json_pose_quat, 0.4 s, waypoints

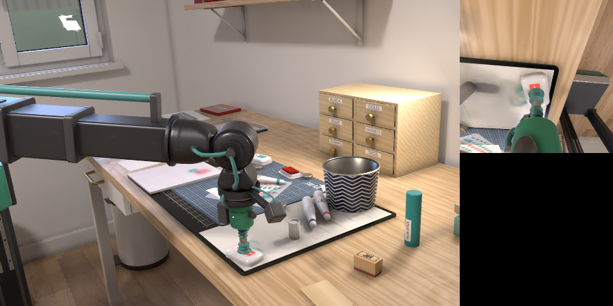R 504 541 14, 0 0 -100, 32 -95 0, 0. Camera 1117 198 415, -84 45 -30, 50 87 -8
{"arm": {"position": [0.504, 0.541, 0.014], "rotation": [0.001, -0.987, -0.161, -0.002], "gripper": 0.000}}

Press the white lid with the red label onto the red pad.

{"arm": {"position": [0.503, 0.541, 0.019], "rotation": [0.001, -0.987, -0.161, -0.001]}}
